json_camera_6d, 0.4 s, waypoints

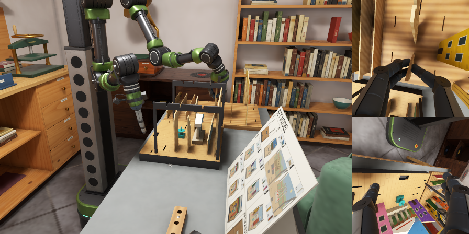R -143 -8 1092, 11 56 82, -18 -80 57, 126, tips 0 -75 145, 12 74 146, -12 74 146. L 208 -114 1370, -8 77 63, 98 19 -11, 0, tips 0 8 143, 12 -6 146, -12 -6 146. Base. Camera 529, 0 -93 -38
{"right": {"position": [-0.143, -0.008, 1.092], "rotation": [-0.977, 0.212, -0.007, -0.178, -0.803, 0.569], "gripper": 0.126, "thumb": [0.000, -0.075, 0.145], "index": [0.012, 0.074, 0.146], "middle": [-0.012, 0.074, 0.146]}, "left": {"position": [0.208, -0.114, 1.370], "rotation": [0.203, -0.607, 0.768, 0.976, 0.190, -0.107], "gripper": 0.000, "thumb": [0.000, 0.008, 0.143], "index": [0.012, -0.006, 0.146], "middle": [-0.012, -0.006, 0.146]}, "base": [0.000, 0.000, 0.000]}

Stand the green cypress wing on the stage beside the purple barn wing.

{"right": {"position": [-0.143, -0.008, 1.092], "rotation": [-0.977, 0.212, -0.007, -0.178, -0.802, 0.570], "gripper": 0.126, "thumb": [0.000, -0.075, 0.145], "index": [0.012, 0.074, 0.146], "middle": [-0.012, 0.074, 0.147]}, "left": {"position": [0.204, -0.174, 1.339], "rotation": [0.223, -0.606, 0.763, 0.972, 0.194, -0.130], "gripper": 0.000, "thumb": [0.000, -0.016, 0.129], "index": [0.012, 0.013, 0.135], "middle": [-0.012, 0.015, 0.134]}, "base": [0.000, 0.000, 0.000]}
